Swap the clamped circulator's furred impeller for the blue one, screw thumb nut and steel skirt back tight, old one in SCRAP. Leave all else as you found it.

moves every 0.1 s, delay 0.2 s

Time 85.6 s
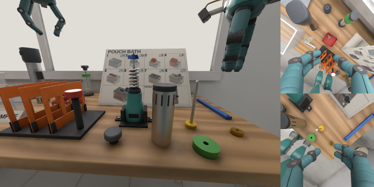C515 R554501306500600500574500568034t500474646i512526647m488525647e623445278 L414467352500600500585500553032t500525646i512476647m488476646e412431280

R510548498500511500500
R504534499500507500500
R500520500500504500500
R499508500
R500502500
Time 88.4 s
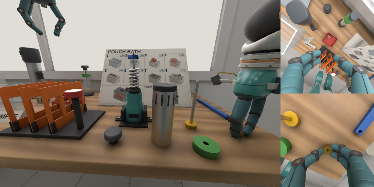C515 R563538303500600500587500550017t500482646i512518647m488515647e628455276 L414467352500600500585500553032t500525646i512476647m488476646e412431280

Rt500516494i500487496m500490496
Rm500490496
hold
R500495500500498500500m500490496
R500487500500495500500
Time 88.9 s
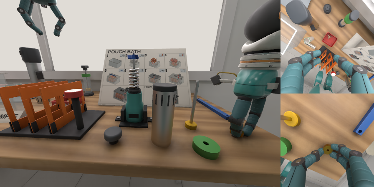C515 R563538303500600500587500550014t500484645i512517647m488513647e628455276 L414467352500600500585500553032t500525646i512476647m488476646e412431280

R500472500500489500500
R500455500500481500500
R494444502500474500500
R485441506500468500500t500515494i500487495m500489495e493486506
R471446510500463500500t500516493i500486495m500488495
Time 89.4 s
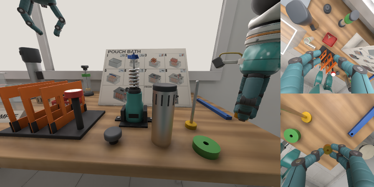C515 R563523303500600500574500567014t500484645i512517647m488513647e629451272 L414467352500600500585500553032t500525646i512476647m488476646e412431280

R457455515499460500500t500518492i500484494m500487494
R448463518499460500500t500519491m500486494
R445467519500461500500
R444469519500461500500e448492544
R444470519500461500500e446490537
